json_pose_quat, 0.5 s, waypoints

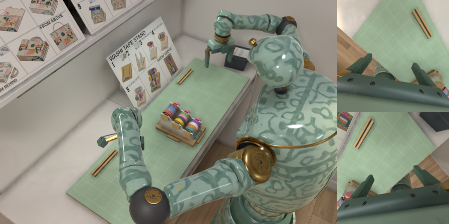R 439 -338 177, 0 1 -100, -59 -81 -1, 110. L 448 320 177, -1 0 -100, 57 -82 -1, 110. Base. Camera 36 753 1048, 36 -58 -73, -85 -53 0
{"right": {"position": [0.439, -0.338, 0.177], "rotation": [0.007, -0.951, 0.308, 0.004], "gripper": 0.110}, "left": {"position": [0.448, 0.320, 0.177], "rotation": [0.003, -0.955, -0.297, 0.002], "gripper": 0.110}, "base": [0.000, 0.000, 0.000]}

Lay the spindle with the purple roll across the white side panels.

{"right": {"position": [0.440, -0.340, 0.177], "rotation": [-0.001, -0.952, 0.305, 0.002]}}
